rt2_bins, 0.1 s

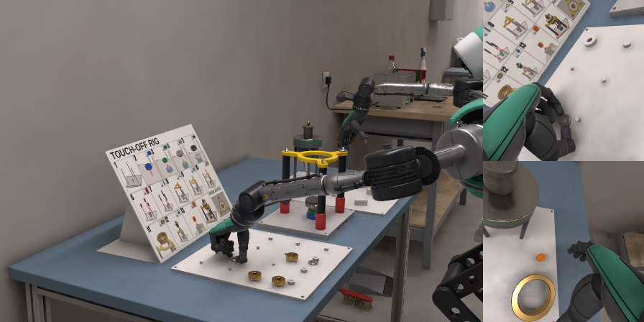R 561 -453 123, -27 18 -95, 78 -53 -33, 96, tips 15 -25 116, 21 119 116, 4 120 117, -12 120 114, -28 115 94. L 584 379 -3, 0 0 -100, -91 42 0, 9, tips 18 -29 106, 18 -63 108, 6 -44 69, -9 -40 61, -21 -40 55. Base. Camera -87 1592 587, 46 -86 -24, -88 -47 1

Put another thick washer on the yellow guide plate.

0 128 128 128 128 128 128 0 128 128 128 128 128 128 128 128 128 128 128 128 128 128 128 128 127 130 128 128 128 255 128 128 128 128 128 128 128 128 128 128 128 128 128 128 128 128 128 128
